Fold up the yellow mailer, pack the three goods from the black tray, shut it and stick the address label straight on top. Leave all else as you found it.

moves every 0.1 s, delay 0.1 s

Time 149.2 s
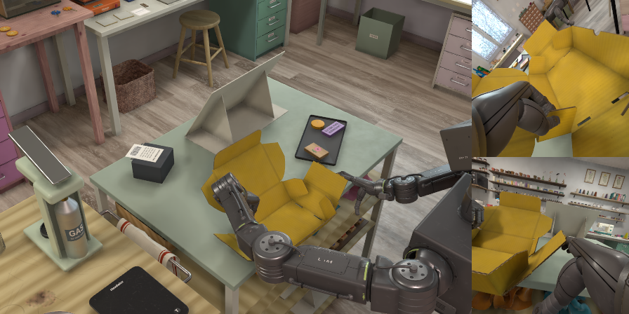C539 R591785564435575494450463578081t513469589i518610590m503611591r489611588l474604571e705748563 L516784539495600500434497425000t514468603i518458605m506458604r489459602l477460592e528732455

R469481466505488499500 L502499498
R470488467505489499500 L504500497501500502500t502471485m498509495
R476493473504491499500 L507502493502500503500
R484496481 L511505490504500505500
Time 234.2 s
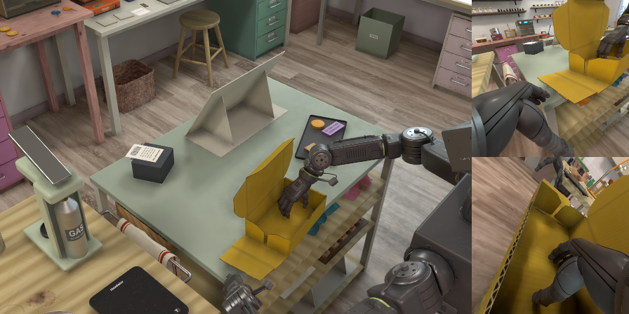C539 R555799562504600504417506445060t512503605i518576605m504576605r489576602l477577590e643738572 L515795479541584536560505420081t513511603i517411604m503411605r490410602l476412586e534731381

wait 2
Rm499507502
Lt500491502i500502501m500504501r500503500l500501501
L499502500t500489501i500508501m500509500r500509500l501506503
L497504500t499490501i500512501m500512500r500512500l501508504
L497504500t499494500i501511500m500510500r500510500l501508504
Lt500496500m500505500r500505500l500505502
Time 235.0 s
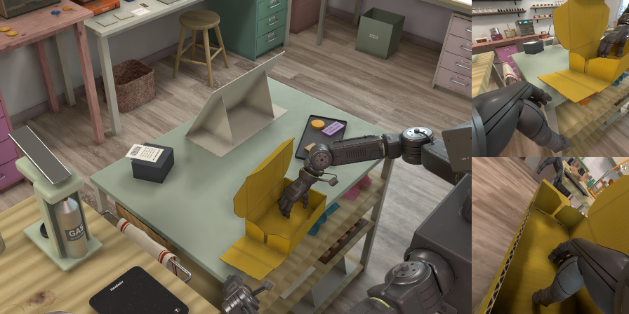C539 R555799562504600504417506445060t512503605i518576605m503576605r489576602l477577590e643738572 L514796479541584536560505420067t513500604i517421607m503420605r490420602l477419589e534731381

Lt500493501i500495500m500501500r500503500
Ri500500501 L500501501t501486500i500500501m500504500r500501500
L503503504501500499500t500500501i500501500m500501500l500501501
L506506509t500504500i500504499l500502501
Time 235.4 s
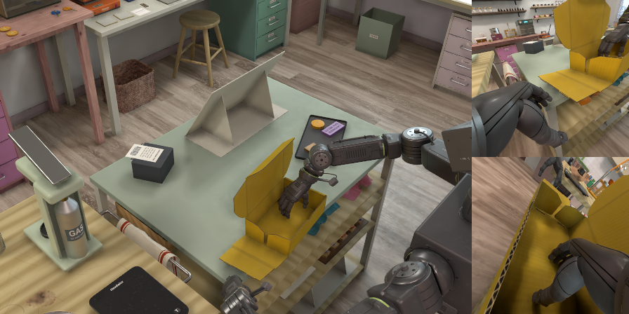C539 R555799562504600504417506445060t512503605i518576605m503576605r489576602l477577590e643738572 L514796479541584536560505420055t513491605i518422606m503425605r490424602l477422590e534731381

L509511515502501498500l500501501
L512513519502501497500t500503499l500499500
L511509518502501497500l500499500e493507514
L509501515502501499500
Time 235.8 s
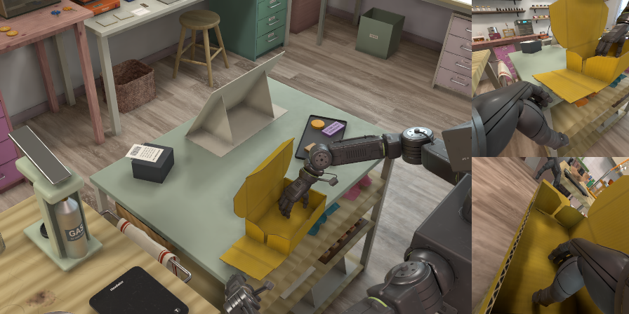C539 R555799562504600504417506445060t512503605i518576606m503576605r489576602l477577590e643738572 L517799483543582538560505420060t513497605i518424605m503425605r490424602l477423591e533733384

L507488513502503501500
Rm500507502 L507478513502505503500
Ri500500499 L510471515503508506500
L512469516504509510500
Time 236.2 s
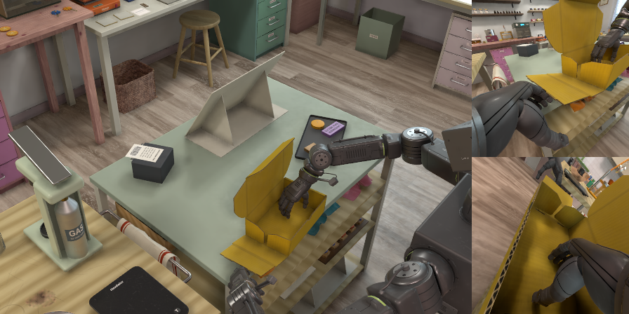C539 R555799562504600504417506445060t512503605i518575606m503576605r489576602l477577590e643738572 L519796487544582538557508418060t513497604i518424605m503425605r490424602l477424591e532733386

L512468517504510512500
L511467519504510512500
L512467522504511512500
Ri500500501 L513468525504511512500
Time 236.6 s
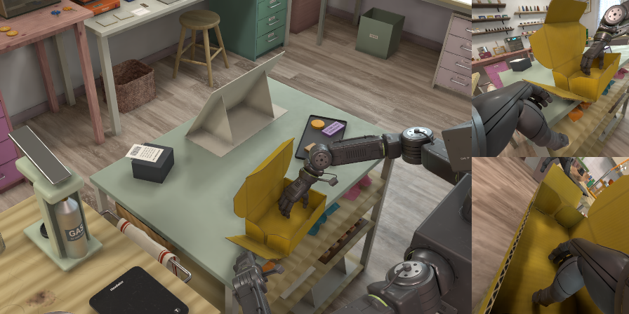C539 R555799562504600504417506445060t512503605i518575605m504576605r489576602l477577590e643738572 L522786492538585538547518413060t513497604i518424605m503425605r490424602l477424591e531731386

L516469529503512513500
L519470534503512513500
L522474538502513514500e486497528
L524479541502514514500e486501533
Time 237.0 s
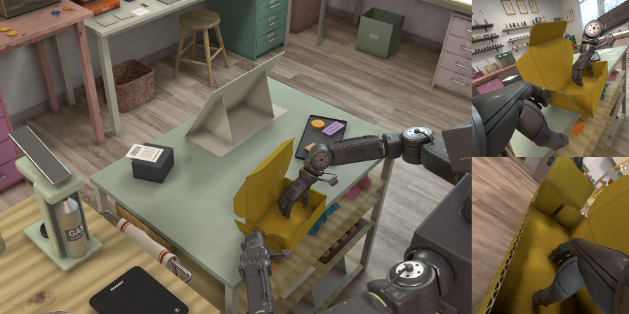C539 R555799562504600504417506445060t512503605i517575606m503576605r489576602l477577590e643738572 L527777501530588536532526409060t513497604i517425605m503425605r490424602l477424591e529731390

L524486543502514514500e486503537
L523493543502515514500e487505541
L520501540501516513500
Ri500500499 L516509537500516512500
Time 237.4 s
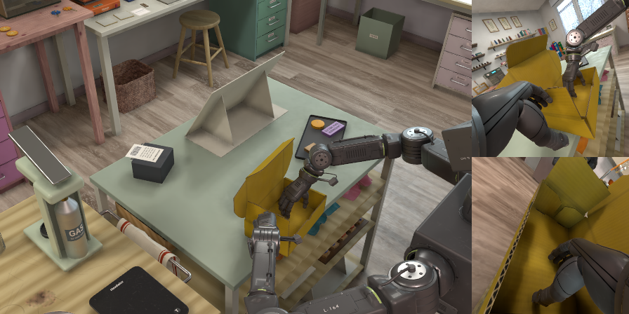C539 R555799562504600504417506445060t512503605i517575606m503576605r489576602l477577590e643738572 L534772514522591534514532406059t513497604i517425605m503425605r490424602l477424591e524731402

Rm499507502 L512516532499516512500i501498500
L509523528498516512500
Ri500501500 L506527523496514513500i501495500
L504528519495511513500i501495500
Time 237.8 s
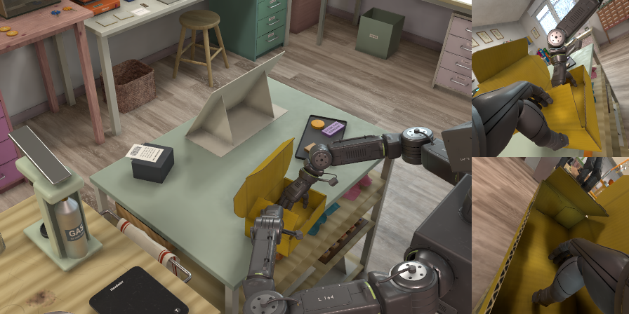C539 R555799562504600504417506445060t512503605i518575605m503576605r489576602l477577590e643738572 L538777523516594530493531405059t513497604i518427605m503425605r490424602l477424591e522733414

Ri500500501 L503525514495508512500i500495500
L502519510496506510500
L501512506i499501500
hold
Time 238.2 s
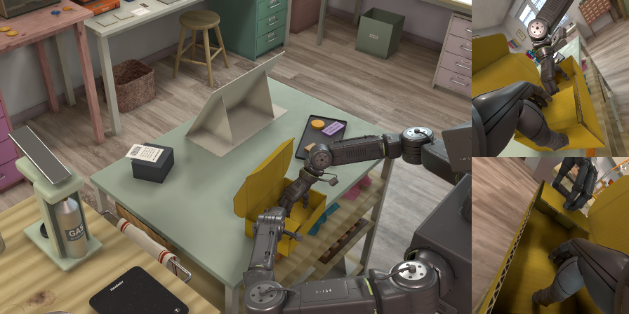C539 R555799562504600504417506445061t512503605i517576605m503576605r489576602l477577590e643738572 L539784527506597525481525405061t513497604i518422606m503425605r490424602l477424591e522735422

Lm500499501
L500502501i500501500
Lm500499500
Lm500499500
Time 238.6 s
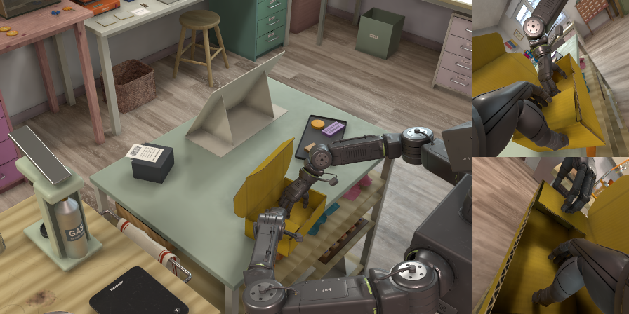C539 R555799562504600504417506445061t512503605i517576605m503576605r489576602l477577590e643738572 L539785528505597524479524405061t513497604i517424605m503424606r490424602l477424591e522736423

Ri500499500m500507503 L500502501499501500500t500496500i500502500m500502500r500503500l500503500
L500506501495505501500t500494500i500504500m500505500r500505500l500505500
L500511502490509502500t500497500i500504500r500505500l500505500
Rm500507502 L500515502486513504500t500499500i500504500r500505500l500502499
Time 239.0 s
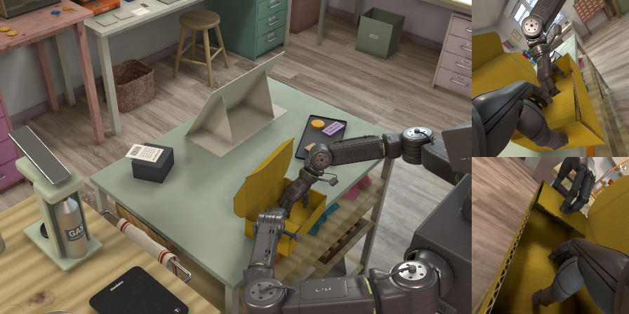C539 R555799562504600504417506445060t512503605i517576605m503576605r489576602l477577590e643738572 L538786528505598522477522405057t513495604i518426605m503425605r490427602l477429593e522736424

L501517501484514505500i500505500m500505500r500505500
L501515500485514505500m500500501r500505500e501495526
L500514499487513505500i500505500m500499500r500499500l499502499e501494524
L500513498488512504500i500505500r500499500l500505500e502496521
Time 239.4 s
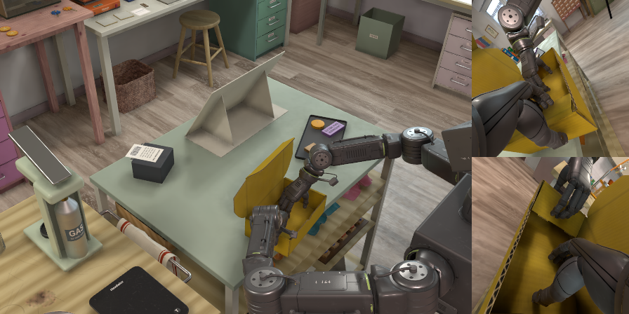C539 R555799562504600504417506445060t512503605i518576605m504576605r489576602l477577590e643738572 L539791527502600506463506407052t513495604i517432605m503428606r489431602l477430592e522735431

L499512498489512504500i500502500l500505500
L500510497490510504500t500490500i500503500m500503500r500501500l500501500
L500509496492509504500
L500507496494507504500t500491500i500503500m500504500l500499500
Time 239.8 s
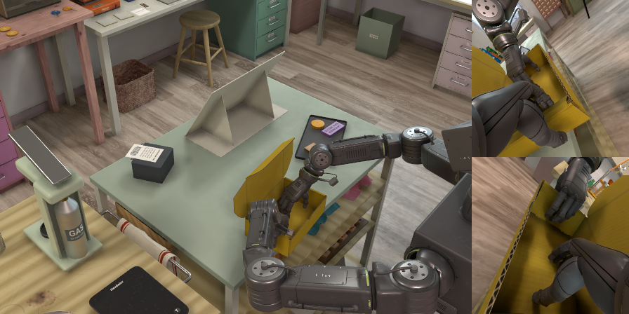C539 R555799562504600504417506445060t512503605i518576605m504576605r489576602l477577590e643738572 L538794526497600495452494413047t513491604i517434605m503428605r490430602l477435592e523734437

L500507496495505503500t500494500i500505500m500504500r500501500l500502500
L499506496495503503500t500495500i500506500m500504500l500504500
L499505496t500495499i500506499m500504499l500504500
L499504496497501502500t500495499i501506499m500504499r500501500l500504500
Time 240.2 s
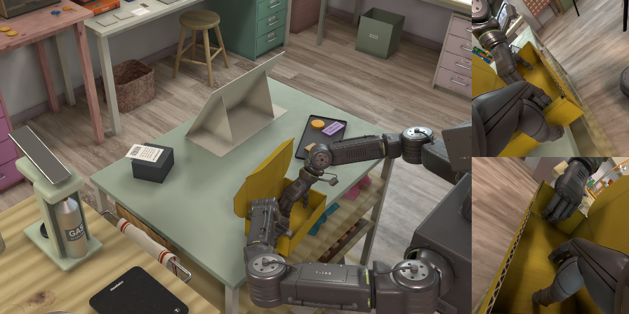C539 R555799562504600504417506445060t512503605i518576605m504576605r489576602l477577590e643738572 L538796525493599489447487416035t513483604i517437605m503433605r490431602l477437592e523734439

L499503496499501502500t500496499i501506499m500504500l500504500
Rm499506502 L499502495501501503500t500497500
L499501495t500497500i500505500r500501500
L499501496502500502500t500497500i500506500m500502500l500502500
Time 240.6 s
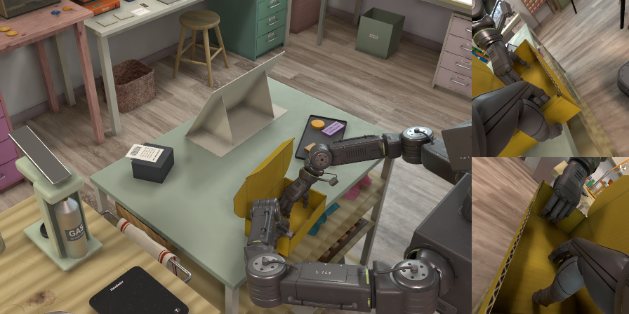C539 R555799562504600504417506445061t512503605i518576605m504576605r489576602l477577590e643738572 L538797524491599489447485416028t513479604i518439605m503437605r490432602l477441592e523733439

Lt500497500l500502500
L500501498i500506499r500501500
Rm499504502 Lt501496499m500502499
Lt501495499i500507499r500501500
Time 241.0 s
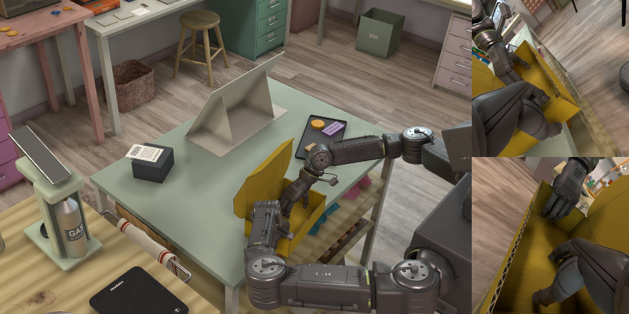C539 R555799562504600504417506445062t512503605i518576605m504578605r489576602l477577590e643738572 L538796523489599490447486416026t513478604i517440606m503438605r490433602l477443592e523733438

Lt501492498i500510498m500504499r500501500l500502500
Rm499503503 Lt501492498r500502500
Ri500498500 Lt501490498i500511498m500504500
Rm499502503 Lr500502500
Lt501488497i500512498r500502500
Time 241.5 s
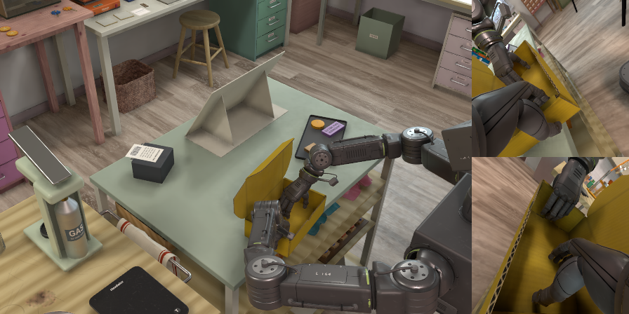C539 R555799562504600504417506445061t512503605i518576605m504577605r489576602l477577590e643738572 L538797523489599490447486416024t513477604i517440606m503439605r490435602l477445592e523733438

Rm499502502 Lt501487496i500512497m500504499r500502500
Ri500501500 Lt501486496i500512497r500502500
Rm499501502 Lt502484495i500514496m500506499r500503500l500502500
Lt502483494
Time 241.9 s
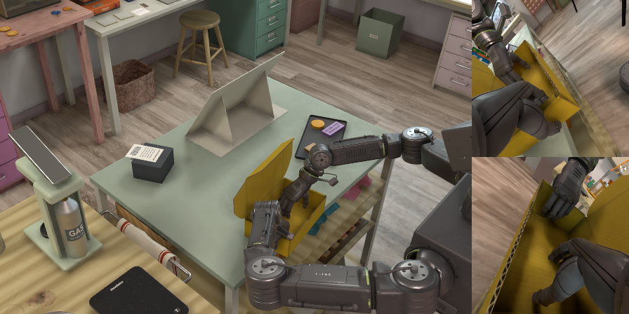C539 R555799562504600504417506445060t512503605i518575605m504577605r489576602l477577590e643738572 L538797523489599490447486416021t513475604i517443605m503441605r490437602l477445592e523733437

Lt502482494i500514496r500503499
Lt502481493m500504499r500503499l500502500
Ri500502500 Lt502480493i500513497
Lt502480492i500513496m500504499r500502500l500502500
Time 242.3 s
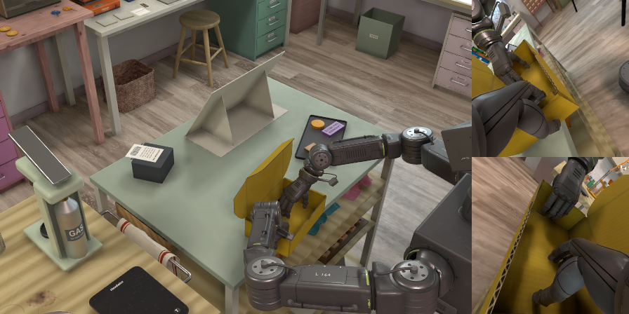C539 R555799562504600504417506445060t512503605i517574605m503576605r489576602l477577590e643738572 L538797523489599490447486416013t513472603i517447605m503445604r490440601l476447592e523733437

Ri501503500m499501503 Lt502480492i499513496m501505499
Ri501503500 L501500502501500499500t502479491i499515495m501505499r500502500l501502500
Ri501503500 L500499501504500498500t502478490i499516494m500505498l501502500
Rm500503502 L499498500508501496500t502478490m500505498r500502500l500503500
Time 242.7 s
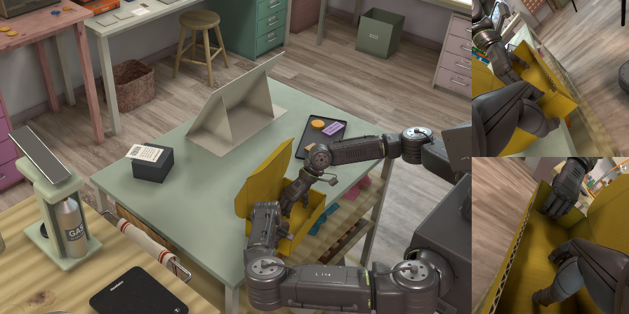C539 R555799562504600504417506445059t512503605i518575605m503574605r489576602l477577590e643738572 L538797523490599490447486416006t514468602i517451605m504449604r490442601l476449592e523733437

Rm500505502 L498498498511501495500t502477489i499516493m500505498r500502500
L498498497512501494500i499517493m500506498r500502500l500502500
Ri500501500 L498498497513500494500t502476488i500518493m500507498r500502500
Rm501506502 L497497498512500494500i502519492r500502500l502503499
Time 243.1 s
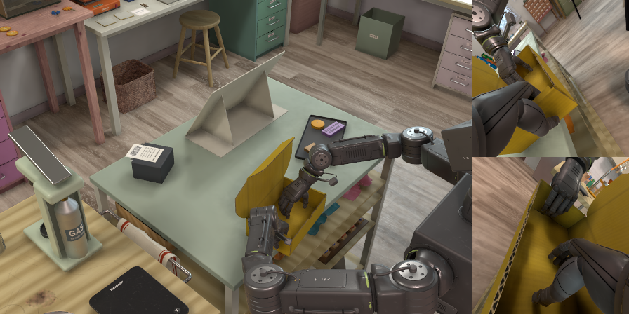C539 R555799562504600504417506445060t512503605i518577605m502574605r489576602l477577590e643738572 L538797522494600499446496416004t513467602i515450605m503449604r490445601l476450592e523736433

L498497498509500495500t503476487i501520491m501508496r500502500l502504499
Ri499500500m501506502
Ri499499500m501506502 Lm501509496r500502500
hold
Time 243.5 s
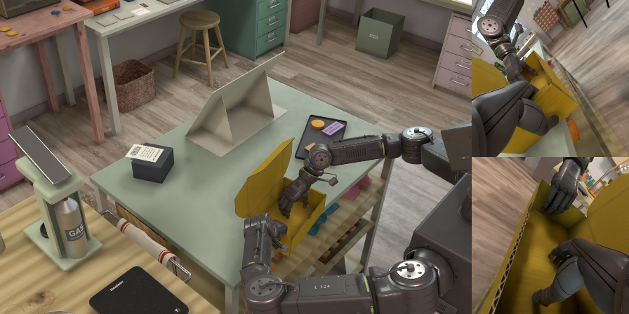C539 R555799562504600504417506445061t512503605i518578605m503575605r489576602l477577590e643738572 L537797522500600509446508416004t514466602i519450606m504449605r490447601l477449592e523739428

Ri499498500m501506502 L500498500
Ri499497500 Lt501476488i496520491r500502500
hold
hold
R503507499i500497500 Lr500503499
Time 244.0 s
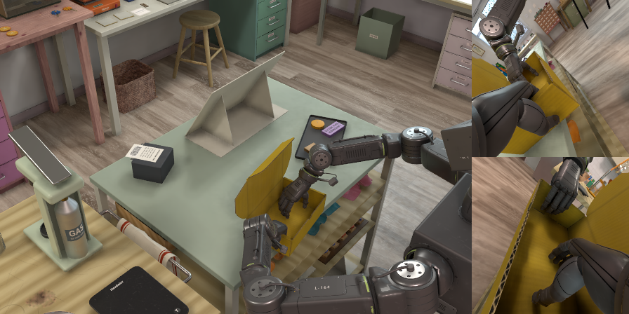C539 R555799562504600504417506445061t512503605i517577605m503576605r489576602l477577590e643738572 L537797522501600510446509416004t514467603i518451606m504450605r490449602l477449592e523739427

R502505499 L499499500
R500504497501501497500i500497500 L496499499500501500500
R498504494501502497500 L491499497501503500500
R494504490501505497500i500501500 L485499494501505500500
R491504487500506497500m501505502 L480499493501506500500t501475488l502505498
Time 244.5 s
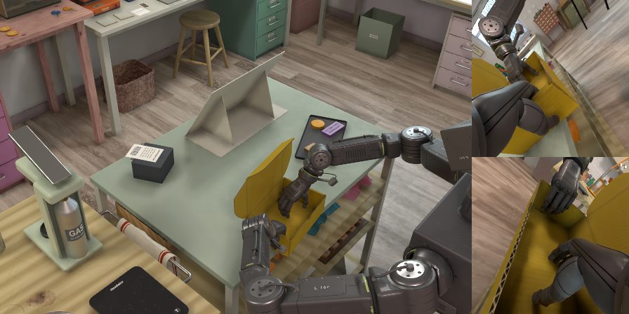C539 R555799562505600504416507446060t512503605i517574605m503576605r489576602l477577590e643738572 L536797522501600510445509417004t514467603i518451606m504450605r490449601l477450592e523739427

R489504485500508498500 L476499491500507500500
R488505484500508498500 L474499491500508500500
R488505484501508498500 L475499492500508500500t500475487l501503499
R489505485501507498500m501503501 L478499493501507500500e500499504
